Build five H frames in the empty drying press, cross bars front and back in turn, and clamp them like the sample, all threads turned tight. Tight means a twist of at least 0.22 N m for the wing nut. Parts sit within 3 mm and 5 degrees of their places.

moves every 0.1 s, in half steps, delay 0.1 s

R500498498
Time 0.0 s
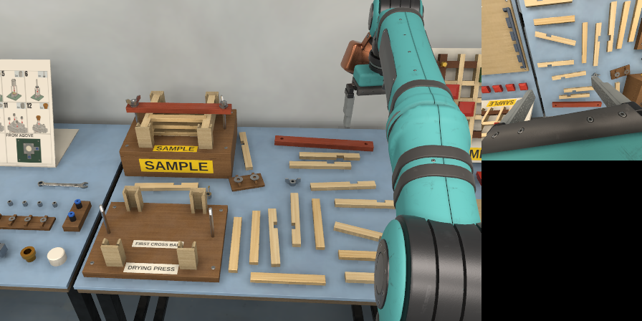C539 R572635453500600500400500492110

E490495
E467484
E440471
E426464
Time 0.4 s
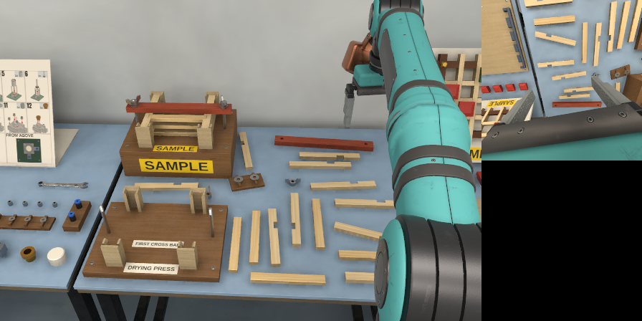C539 R572635453500600500400500492110

E435468
hold
hold
hold
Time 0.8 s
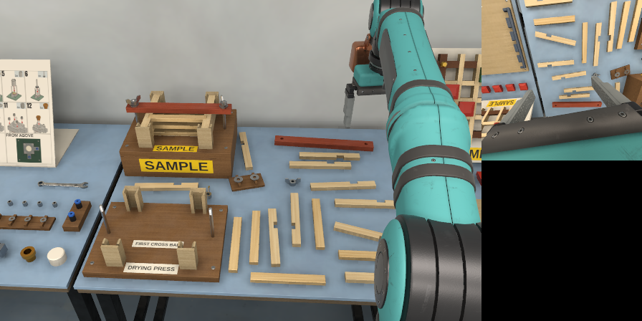C539 R572635453500600500400500492110

hold
hold
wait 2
R498530498500482500460
R498566500500458500460
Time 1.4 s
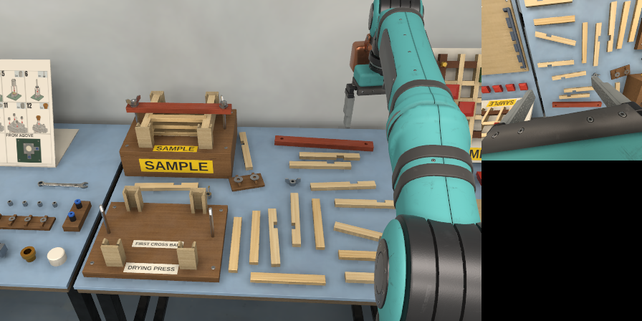C539 R572635453500600500400500492110

R496608502500424500460
R496632501500398500460
R496642501500378500463
R496644500502370501500
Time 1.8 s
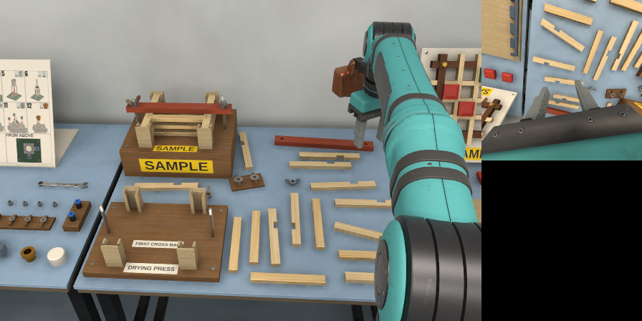C539 R572652453500600500412500453040

R497646501502366501500
R497646500500372500500
R497636500500390500500
R497616499500416500500
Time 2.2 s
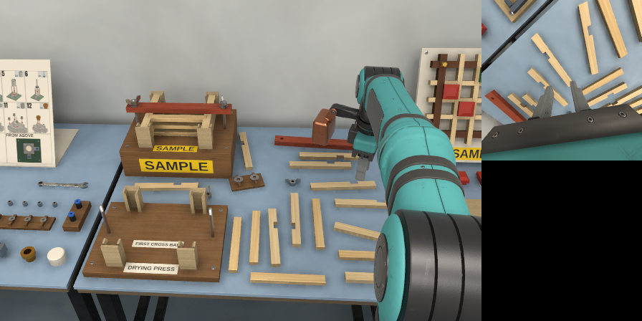C539 R571675454500600500464500407033

R498578499500448500500
hold
R498514498500490500500
hold
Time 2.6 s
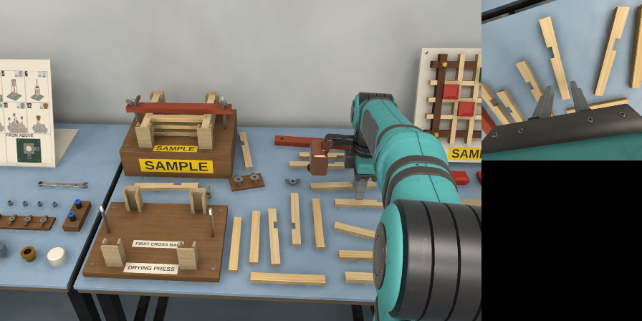C539 R571688454500600500493500400033

hold
hold
R500516498
R500536500
R500548500
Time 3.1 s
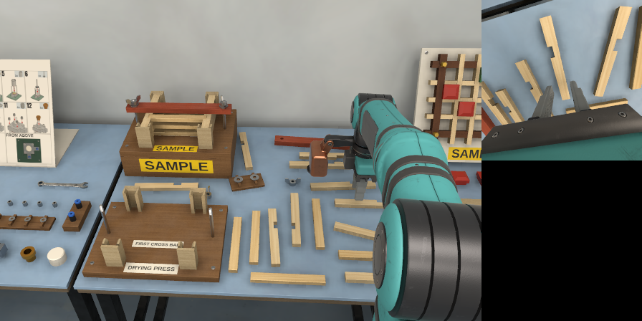C539 R571689454500600500494500400033

R500548498
R500536498
R500524498
R500514498
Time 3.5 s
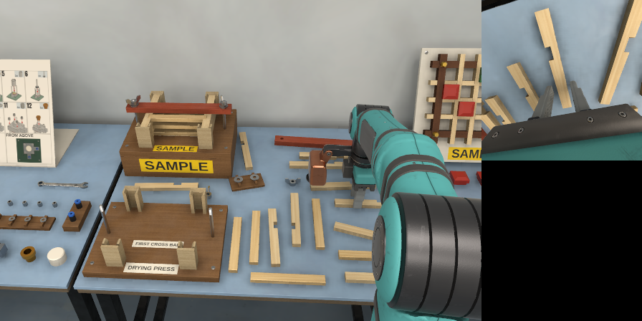C539 R571696454500600500494500400033

hold
hold
hold
hold
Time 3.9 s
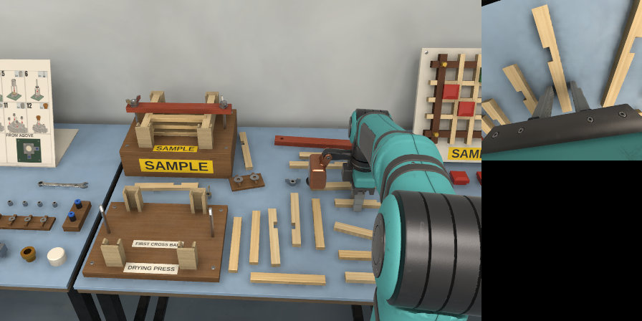C539 R571698454500600500494500400033

hold
hold
R498494498
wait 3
R500498498
hold
hold
R500498498502500500478
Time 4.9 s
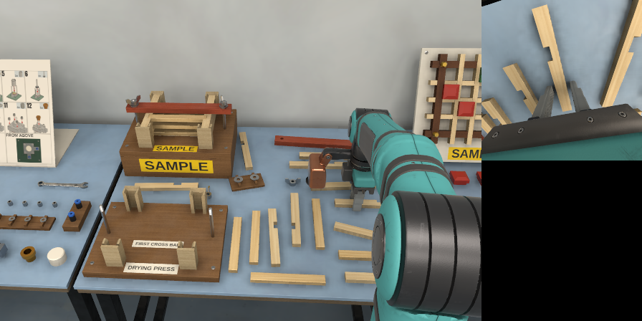C539 R571698454500600500494500400033

hold
hold
hold
R494482496
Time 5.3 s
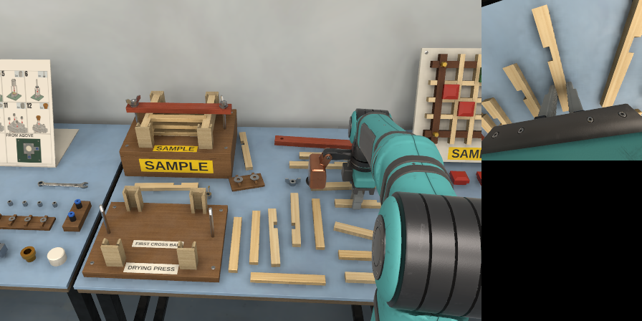C539 R571698454500600501494501400019

R486454497500504500500
R457428493500510500500
R419418487500520502500
R380418483500530502500
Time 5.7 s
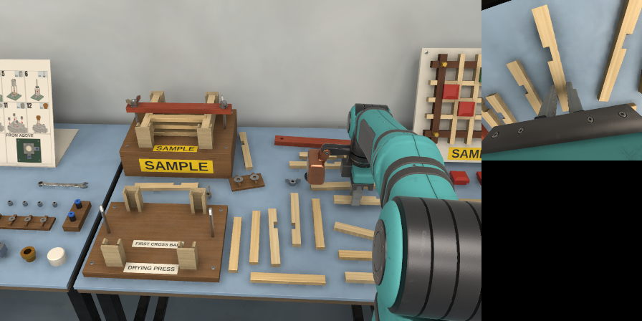C539 R569693454500600501492501400019

R355426479500538502500
R341434479500546500500
R334440477498552500500
R330446478499556502500
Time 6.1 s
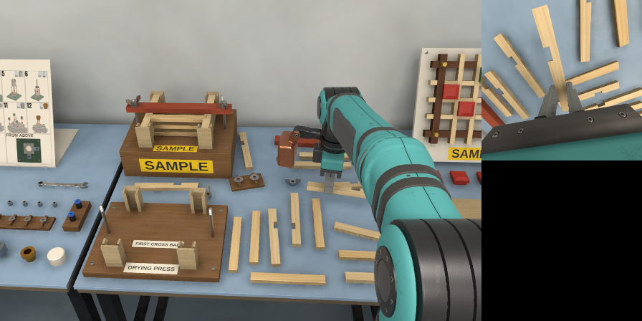C539 R549681451500600501474501404019

R329452478499558503500
R327456476501560502500
R327458475501564502500
R326462475501566502500
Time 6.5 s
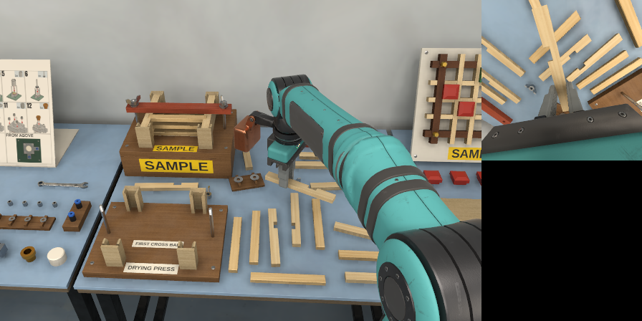C539 R522673448501600500445500416019

R326464476500566503500
R325470478500566503500
R324472478500564503500
R323476477500564503500
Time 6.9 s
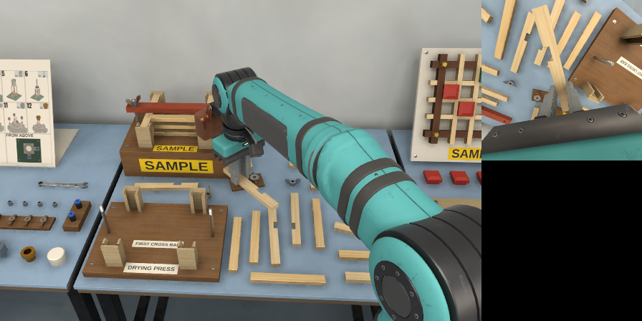C539 R495668445500600500419501441019

R322480476499562502500
R323486475499560502500
R323492475499556502500
R327504477499550502500
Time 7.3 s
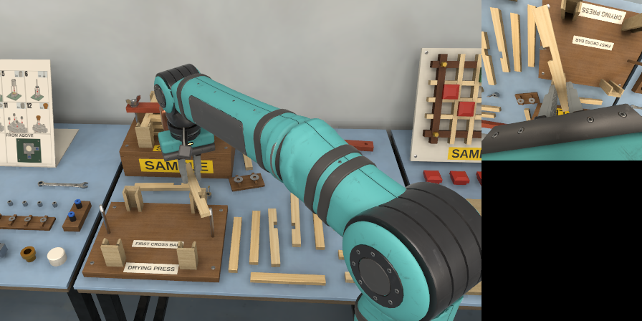C539 R467664441500600501404500471019

R331516477500546502500
R353536480500538502500
R387552484500530502500
R426552490500520502500
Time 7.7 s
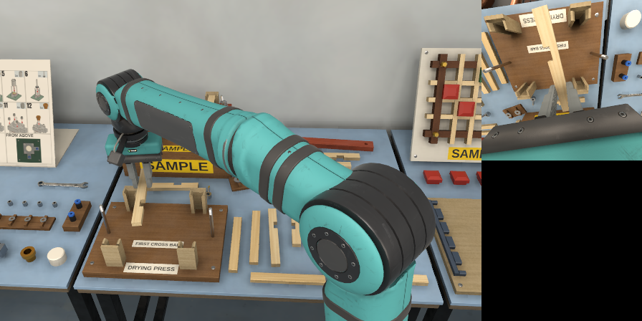C539 R440666438500600501400500497019

R462538494
hold
hold
hold
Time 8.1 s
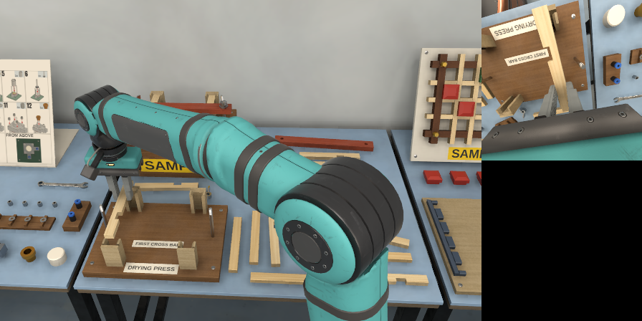C539 R431673437500600500400500506019

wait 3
R504496500
hold
hold
R504508500500502500500
R504522502
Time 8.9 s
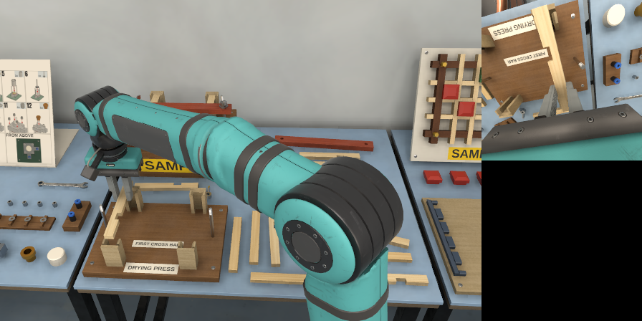C539 R431673437500600500400500506019

R504534502500502498500
R504540500
R502550498
R502560498
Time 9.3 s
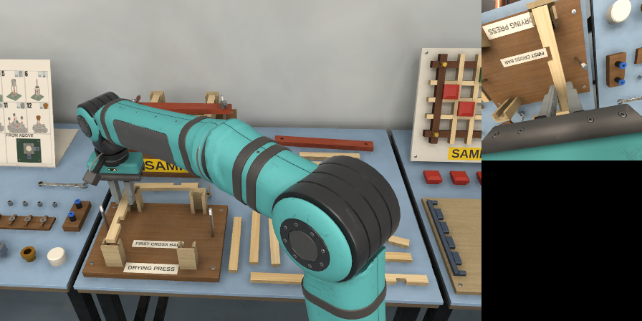C539 R431678437500600500400500507019

R504568498
R504568500
R504554498500500500500
R504538498
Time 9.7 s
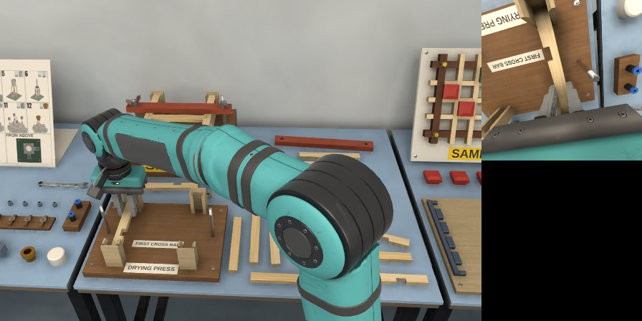C539 R431688437500600500400500507019

R504520498
hold
hold
hold
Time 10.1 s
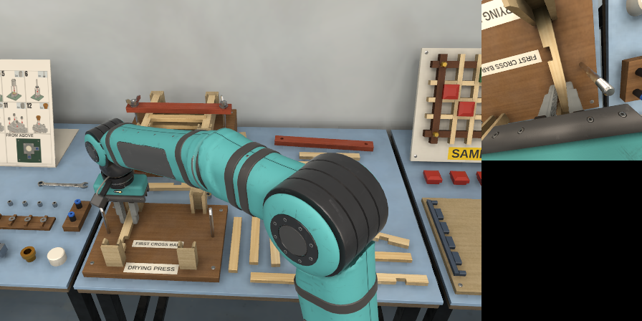C539 R431693437500600500400500507019

hold
R502496498500500500500
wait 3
R502496498500500500512
hold
hold
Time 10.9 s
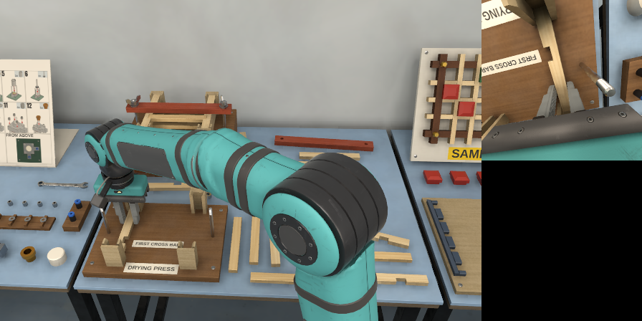C539 R431693437500600500400500507031

R504470500
R510438501
R542410505
R585400509
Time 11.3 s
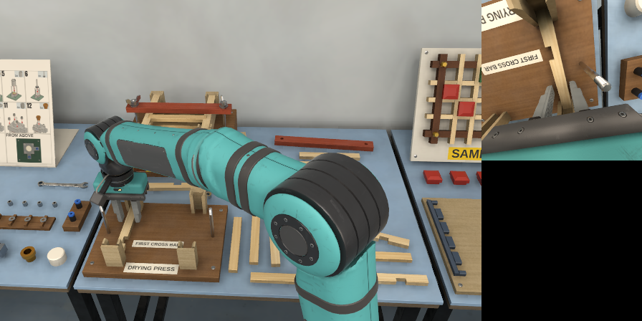C539 R431690437500600500400500507031

R627414514
R655432518502500500503
R672454519
R680472520
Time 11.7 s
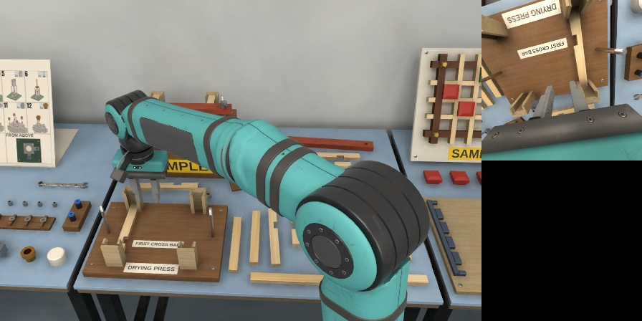C539 R447676439500600500400500507034

R684484520
R684496520
R684504520500500498500
R684512520
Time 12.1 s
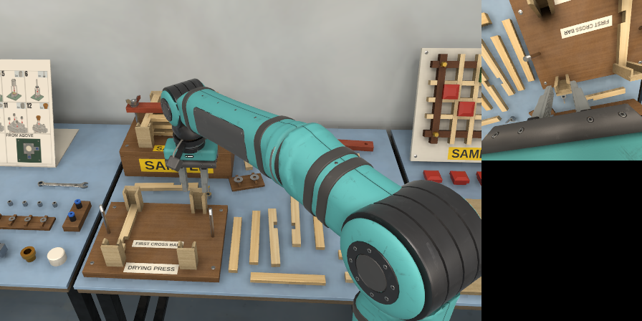C539 R475673443499600500400499506034

R684518520
R684526520
R678536521
R672546521
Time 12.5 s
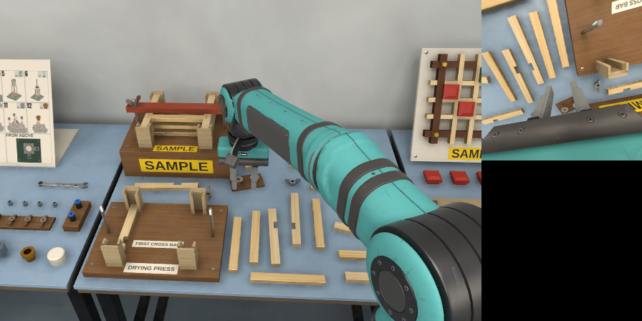C539 R504675446499600500400499507034

R645556517
R613562513
R571552507
R536532504
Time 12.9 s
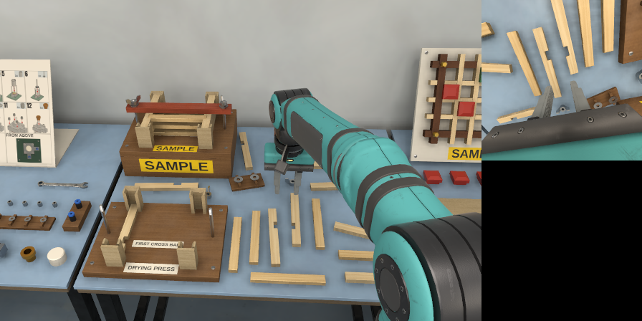C539 R528683449499600500400499507034

hold
hold
hold
hold
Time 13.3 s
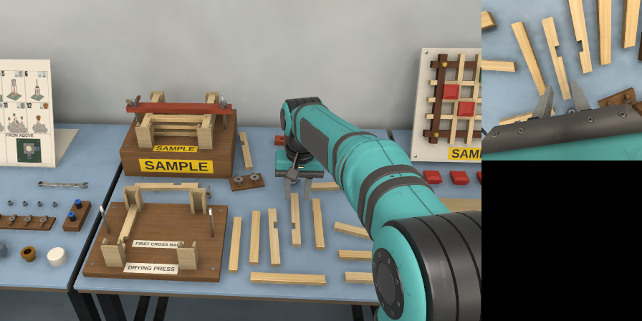C539 R533688450500600500400500507034

hold
hold
hold
R500500498
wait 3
R498518500
R496538500
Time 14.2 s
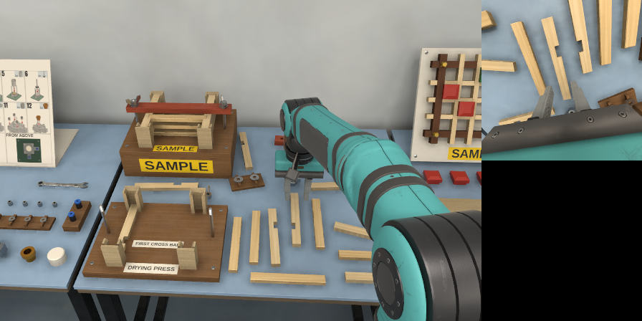C539 R533688450500600500400500507034

R496550500
R498548498
R500536498
R500524498
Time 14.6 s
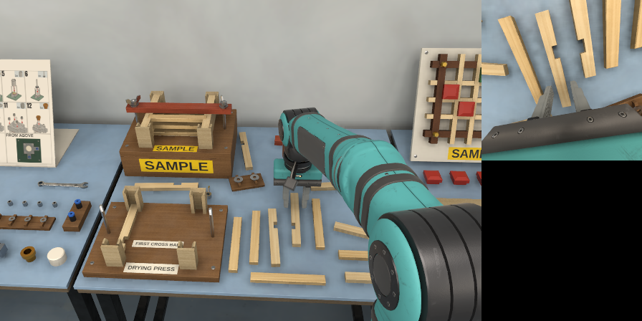C539 R532695450500600500400500506034

hold
R500506498
hold
hold
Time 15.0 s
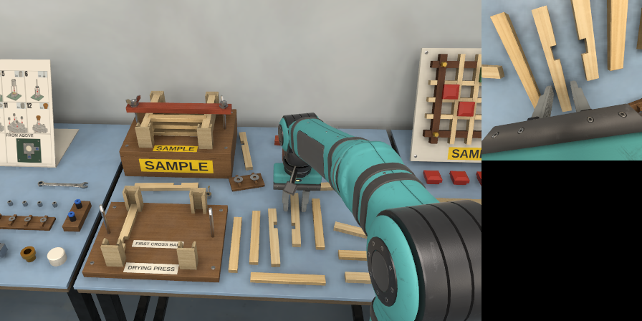C539 R532698450500600500400500507034

hold
R500498498500500500477
hold
hold
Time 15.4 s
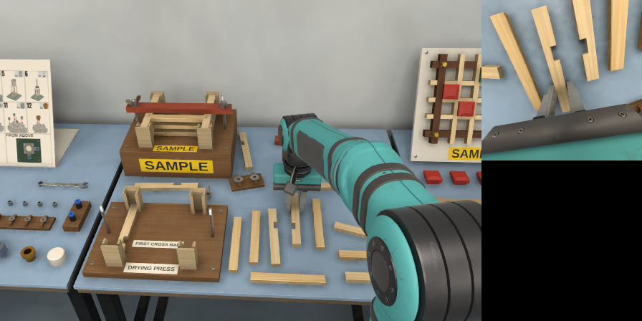C539 R532698450500600500400500507020

hold
R500492498
R496466498
R488436495
R459408489
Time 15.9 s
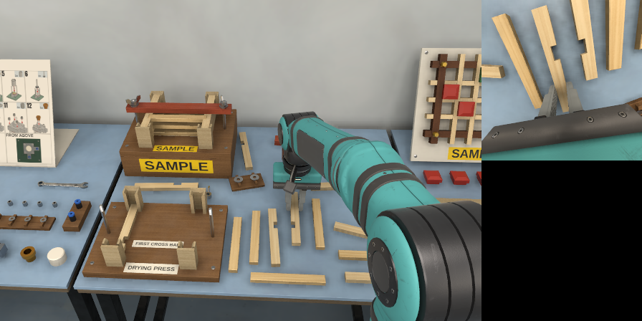C539 R532696450500600500400500507019

R426392479
R396392471
R376396466
R361408461
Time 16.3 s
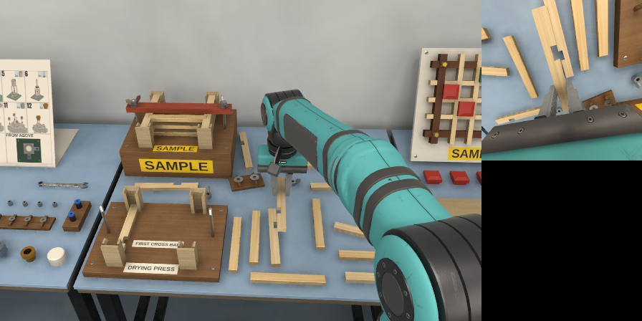C539 R520680447501600500400501507019

R353420459
R345432458
R343448456
R343474456
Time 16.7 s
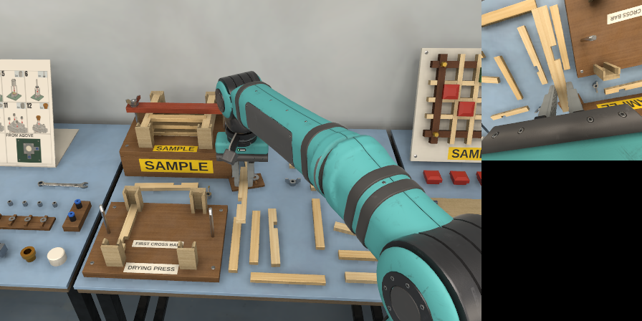C539 R497668441501600501400501507019

R351502459
R384536467
R420556477
R459552487
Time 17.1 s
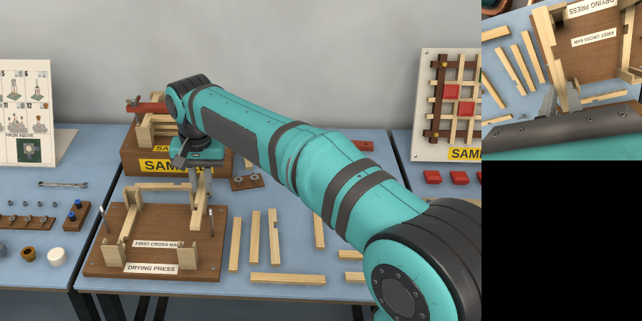C539 R475668435501600500400501506019

hold
hold
R500502498500500502500
hold
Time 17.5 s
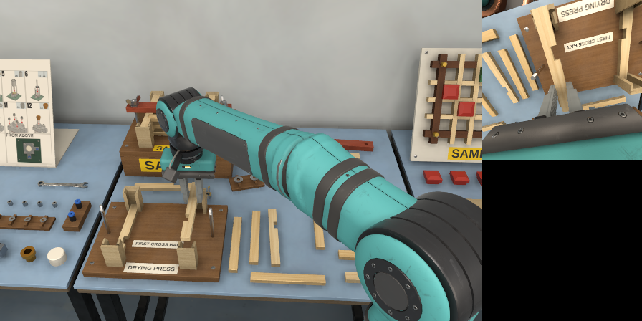C539 R471674434500600500400500507019

hold
R502512500
R502524500
R502536500
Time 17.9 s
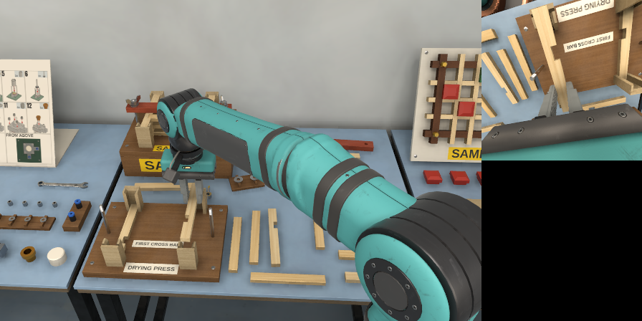C539 R471675434500600500400500507019

R502540498
R502550498
R502560498
R502568498
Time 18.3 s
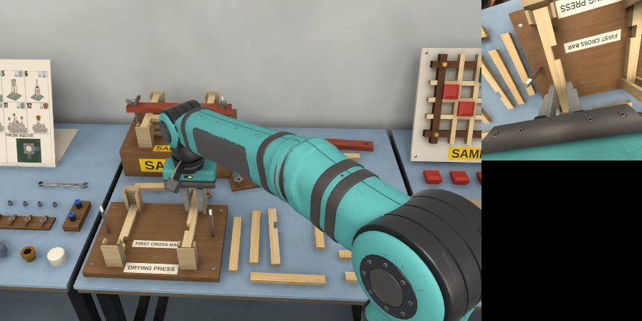C539 R471682434500600500400500507019

R502568498
R502554498
R502536498
hold
